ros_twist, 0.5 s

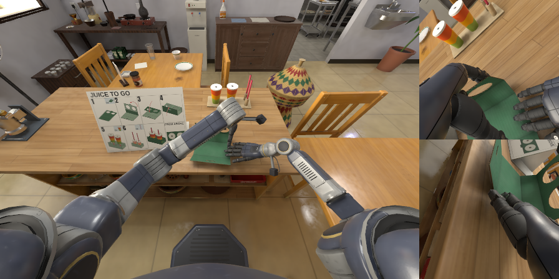R 470 -184 -20, 18 2 -98, 28 96 7, 30, tips 56 104 75, 27 143 97, 5 154 101, -18 145 97, -40 123 85. L 521 -93 127, -7 1 -100, -99 13 7, 96, tips 15 12 123, 24 -106 124, 6 -107 126, -10 -40 66, -21 -39 59. Base. Head 0 52. Camera 108 -2 618, 62 0 -79, 0 -100 0

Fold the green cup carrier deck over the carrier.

right_twist: {linear: {x: 0.000, y: 0.000, z: 0.000}, angular: {x: 0.00, y: 0.00, z: 0.00}}
right_gripper: {position: 0.015}
right_thumb: {thumb_x: 0.000, thumb_y: 0.000, thumb_z: 0.000}
right_index: {index_x: -0.001, index_y: 0.002, index_z: 0.000}
right_middle: {middle_x: 0.000, middle_y: 0.000, middle_z: 0.000}
right_ring: {ring_x: 0.000, ring_y: 0.000, ring_z: 0.000}
right_little: {little_x: 0.000, little_y: 0.000, little_z: 0.000}
left_twist: {linear: {x: -0.077, y: 0.014, z: -0.030}, angular: {x: 0.11, y: -0.05, z: -0.08}}
left_gripper: {position: 0.096}
left_thumb: {thumb_x: 0.000, thumb_y: 0.000, thumb_z: 0.000}
left_index: {index_x: 0.000, index_y: 0.000, index_z: 0.000}
left_middle: {middle_x: 0.000, middle_y: 0.000, middle_z: 0.000}
left_ring: {ring_x: 0.000, ring_y: 0.000, ring_z: 0.000}
left_little: {little_x: 0.000, little_y: 0.000, little_z: 0.000}
cmd_vel: {linear: {x: 0.000, y: 0.000}, angular: {z: 0.000}}
head: {pan: 0.00, tilt: 0.00}
